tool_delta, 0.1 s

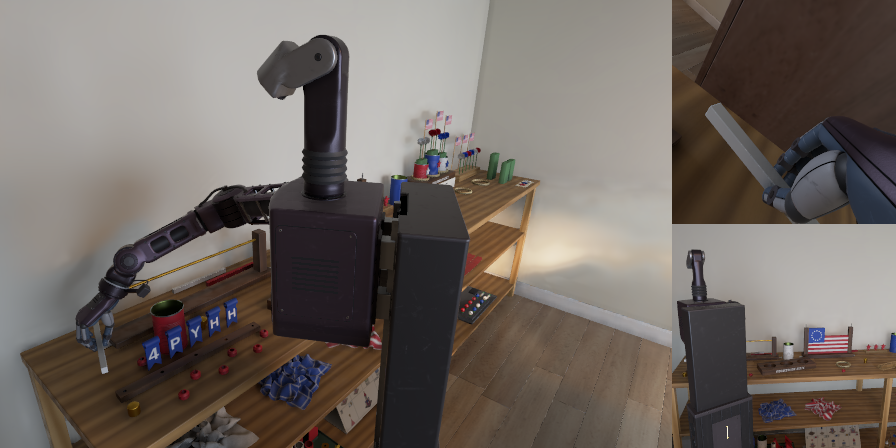R -517 622 797, -1 100 0, -70 0 -72, 7, tips 14 30 104, 17 51 105, 3 48 105, -11 45 102, -23 46 92. Base. Camera 701, 1 37 93, 100 -3 0

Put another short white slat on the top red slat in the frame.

R511492461500500503493t497509497i500494498m501497499r500498499
